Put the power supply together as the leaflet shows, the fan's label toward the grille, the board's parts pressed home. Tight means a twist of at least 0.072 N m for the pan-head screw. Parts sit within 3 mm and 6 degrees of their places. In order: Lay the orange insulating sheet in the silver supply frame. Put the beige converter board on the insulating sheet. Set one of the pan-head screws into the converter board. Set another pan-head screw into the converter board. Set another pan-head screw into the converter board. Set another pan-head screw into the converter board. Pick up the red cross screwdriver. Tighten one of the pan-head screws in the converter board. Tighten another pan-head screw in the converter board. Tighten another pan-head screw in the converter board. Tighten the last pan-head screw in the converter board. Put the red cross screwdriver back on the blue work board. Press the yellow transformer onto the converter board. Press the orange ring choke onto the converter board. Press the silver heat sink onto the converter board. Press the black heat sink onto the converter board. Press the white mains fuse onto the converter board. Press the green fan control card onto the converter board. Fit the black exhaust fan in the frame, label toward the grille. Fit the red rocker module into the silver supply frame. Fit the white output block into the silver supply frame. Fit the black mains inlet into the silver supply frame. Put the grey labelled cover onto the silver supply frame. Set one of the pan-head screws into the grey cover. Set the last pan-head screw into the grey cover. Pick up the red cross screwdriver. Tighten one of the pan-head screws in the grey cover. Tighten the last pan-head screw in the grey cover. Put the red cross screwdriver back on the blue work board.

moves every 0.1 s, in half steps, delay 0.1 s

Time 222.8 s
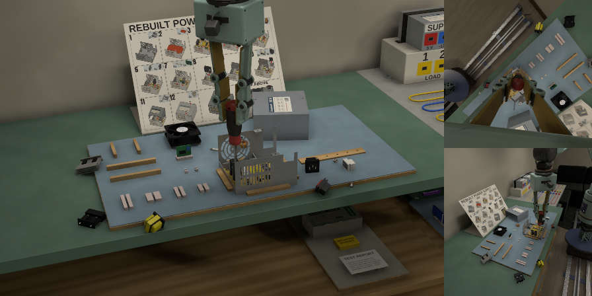C528 R506654581501600498428502569030e619543569

R499504503500582500500
R499504503501580502500
R499504503501580502500
R499504503501580502500
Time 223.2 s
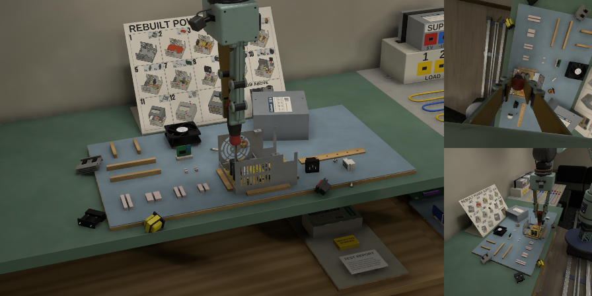C528 R506654581500600498481502598030e620542569

R499504503500580500500
R499504503500580500500
R501504502501582502500
R501504502501582502500
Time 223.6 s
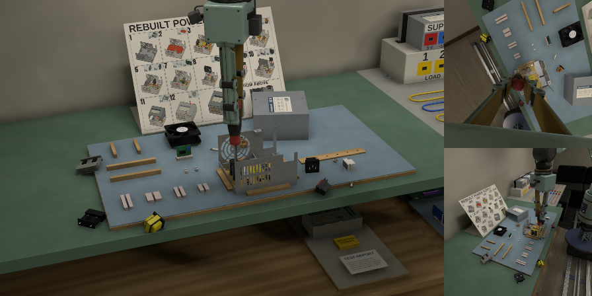C528 R506654582499600498541502591030e620541569

R501504502501580502500
R501504502500580500500
R501504502501580502500
R500504500500580500500
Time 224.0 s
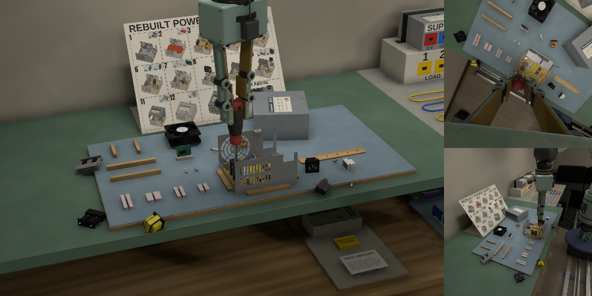C528 R507654582499600499585502552030e621540569

R500504500500580500500
R500504500503580501500
R502504499503580501500
R500504500501580502500
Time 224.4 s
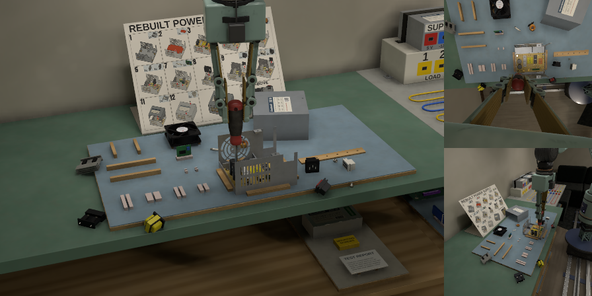C528 R507654581499600500600501494030e621539568

R501504502500580500500
R500504500500580500500
R501504497503580501500
R501504497503578501500
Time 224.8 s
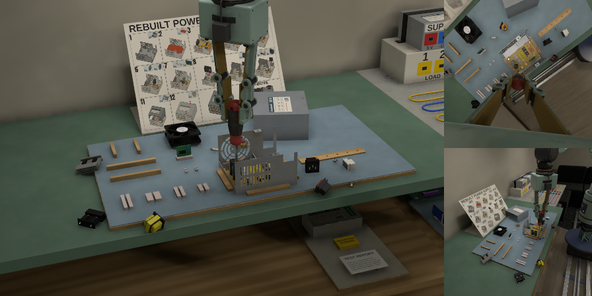C528 R507654581499600501578501438030e621539568

R499504498502578499500
R498504501500580500500
R500500500501562502500
R501492502501530502500
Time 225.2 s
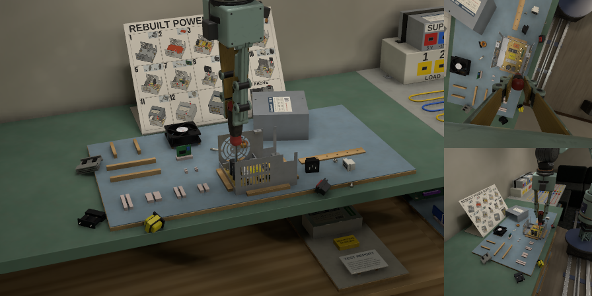C528 R507654581500600501534501406030e621540568

R499488503500490500500
R499490503500448500500
R500496500500426500500
R500500500501422502500
